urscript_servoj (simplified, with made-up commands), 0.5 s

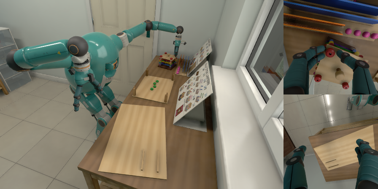R joints 117 122 -67 111 113 -104 -70, 365 -471 251, 0 0 -100, 0 100 0, 126, tips 0 -75 146, 12 74 147, -12 74 147. L joints 126 103 -109 64 -69 83 -92, 473 642 122, 1 0 -100, 25 -97 0, 30, tips 0 24 145, 12 -23 147, -12 -23 147. Torso joints 343. Base. Camera 815 -870 666, -35 74 -57, 90 44 3
right: servoj([2.0360, 2.1307, -1.1716, 1.9290, 1.9728, -1.8238, -1.2211])
right: rq_move(0)
right: set_thumb([0.000, -0.075, 0.146])
right: set_index([0.012, 0.074, 0.147])
right: set_middle([-0.012, 0.074, 0.147])
left: servoj([2.1965, 1.7972, -1.9102, 1.1148, -1.2055, 1.4435, -1.6025])
left: rq_move(195)
left: set_thumb([0.000, 0.024, 0.145])
left: set_index([0.012, -0.023, 0.147])
left: set_middle([-0.012, -0.023, 0.147])
set_torso([0.343])
set_base([0.000, 0.000, 0.0000])

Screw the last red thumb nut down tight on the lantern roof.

right: servoj([2.0366, 2.1302, -1.1708, 1.9287, 1.9729, -1.8248, -1.2205])
left: servoj([2.2595, 1.7852, -1.9936, 1.0946, -1.1852, 1.4346, -0.4400])
left: set_thumb([0.000, 0.023, 0.145])
left: set_index([0.012, -0.024, 0.147])
left: set_middle([-0.012, -0.023, 0.146])
set_base([0.000, 0.000, 0.0001])
